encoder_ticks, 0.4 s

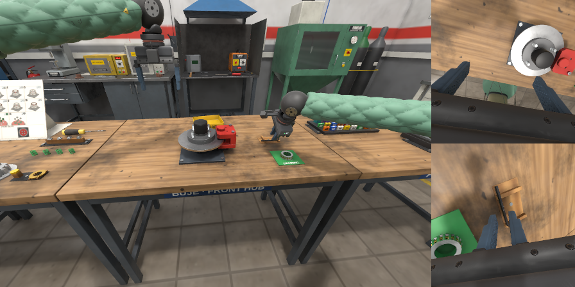R joints 109 64 -105 119 73 -73 -30, 762 -345 55, 48 -3 -87, 87 -3 48, 20. L joints 119 36 -94 96 -65 100 -119, 749 123 289, 0 0 -100, 0 -100 0, 110. Torso joints 477. Base. Head -6 31. Camera 151 -11 409, 85 -9 -53, -10 -99 0
3293,2781,849,3401,2875,1221,1707,20,3405,2463,974,3139,1303,3189,690,110,477,0,0,2048,1982,2403

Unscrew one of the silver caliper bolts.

3308,2710,898,3363,2995,1127,2134,20,3404,2463,974,3138,1302,3188,690,110,478,0,0,2048,1982,2403
